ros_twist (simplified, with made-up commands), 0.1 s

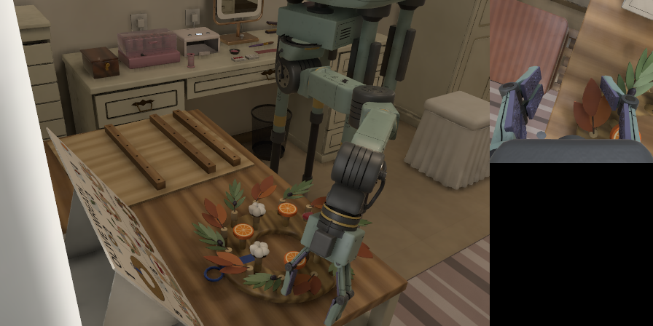R 807 473 76, 37 3 -93, 7 -100 -1, 80. Base. Camera 1293 723 672, -65 -55 -52, -67 74 5

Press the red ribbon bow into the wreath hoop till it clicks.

twist: {linear: {x: -0.001, y: 0.017, z: -0.003}, angular: {x: 0.00, y: 0.00, z: 0.00}}
gripper: {position: 0.080}
cmd_vel: {linear: {x: 0.000, y: 0.000}, angular: {z: 0.00}}
